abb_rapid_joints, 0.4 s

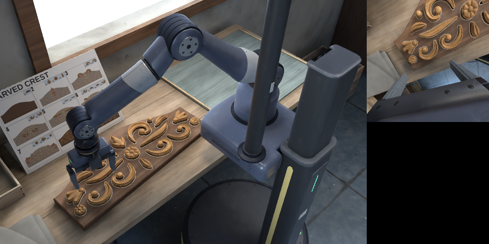R joints -76 58 58 0 64 83, 199 569 168, 0 0 -100, -12 -99 0, 110. Torso joints 572. Base. Camera -533 879 1136, 52 -48 -70, -67 -74 0
MoveAbsJ [-76.2,58.1,57.5,0.0,64.1,83.0], vmax, fine, tool0;
g_MoveTo 110.0;
Set_torso [571.7];
Set_base [0.0,0.0,0.0];

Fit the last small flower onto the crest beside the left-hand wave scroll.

Stop;
